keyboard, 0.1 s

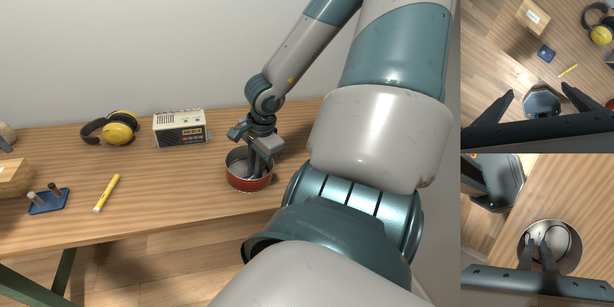R 71 512 433, 0 100 0, -54 0 84, 18. L -441 277 244, 0 100 0, 56 0 83, 128. Camera 536, 0 70 71, 100 0 0

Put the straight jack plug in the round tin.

R> r3 x1
